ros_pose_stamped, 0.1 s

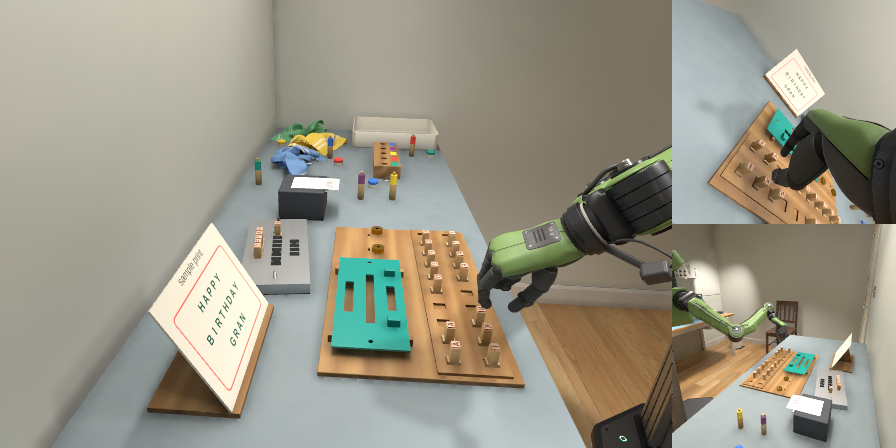R 449 -574 112, -28 -16 -95, 30 -95 7, 11, tips 15 28 124, 15 66 125, 7 43 74, -10 40 66. Base. Camera 1044 -604 482, -85 -31 -42, -35 94 3
pose: {position: {x: 0.4488, y: -0.5745, z: 0.1120}, orientation: {x: 0.976, y: 0.142, z: -0.153, w: 0.060}}
gripper: {position: 0.0112}
thumb: {thumb_x: 0.0153, thumb_y: 0.0281, thumb_z: 0.1243}
index: {index_x: 0.0149, index_y: 0.0655, index_z: 0.1253}
middle: {middle_x: 0.0067, middle_y: 0.0432, middle_z: 0.0735}
ring: {ring_x: -0.0098, ring_y: 0.0402, ring_z: 0.0660}
base: {forward: 0.0000, left: 0.0000, turn_left: 0.000}

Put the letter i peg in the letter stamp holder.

pose: {position: {x: 0.4556, y: -0.5735, z: 0.0830}, orientation: {x: 0.977, y: 0.144, z: -0.146, w: 0.051}}
gripper: {position: 0.0127}
thumb: {thumb_x: 0.0154, thumb_y: 0.0271, thumb_z: 0.1243}
index: {index_x: 0.0149, index_y: 0.0665, index_z: 0.1252}
middle: {middle_x: 0.0066, middle_y: 0.0433, middle_z: 0.0737}
ring: {ring_x: -0.0099, ring_y: 0.0402, ring_z: 0.0661}
